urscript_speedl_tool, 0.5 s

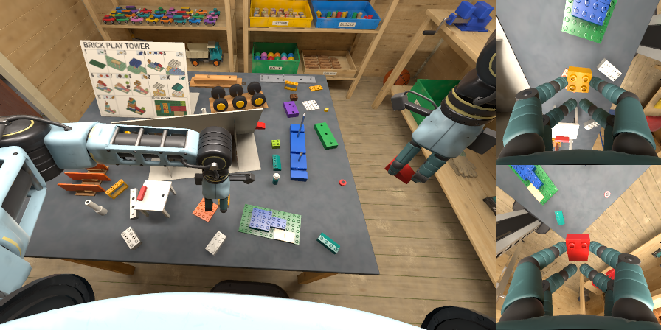R 311 334 215, 5 100 -6, 75 0 66, 27, tips 18 -22 131, 19 21 131, -19 9 128, -19 -10 128. L -86 532 242, -10 99 -2, 5 -1 -100, 27, tips 18 22 131, 19 -21 131, -19 -9 128, -19 9 128. Base. Head 4 56. Camera 1466, 0 83 56, 100 0 0

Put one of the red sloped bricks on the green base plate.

speedl(in_tool([0.000, 0.000, 0.000, 0.00, 0.00, 0.00]), a=5) # right
rq_move(228) # right
set_thumb([0.000, 0.000, 0.000]) # right
set_index([0.000, -0.002, -0.001]) # right
set_middle([0.000, -0.003, 0.000]) # right
set_ring([0.000, 0.003, 0.000]) # right
speedl(in_tool([0.101, 0.008, 0.093, 0.03, 0.00, 0.23]), a=5) # left
rq_move(228) # left
set_thumb([0.000, 0.000, 0.000]) # left
set_index([0.000, 0.000, 0.000]) # left
set_middle([0.000, 0.000, 0.000]) # left
set_ring([0.000, 0.000, 0.000]) # left
set_base([0.000, 0.000, 0.000])
set_head([0.00, 0.00])
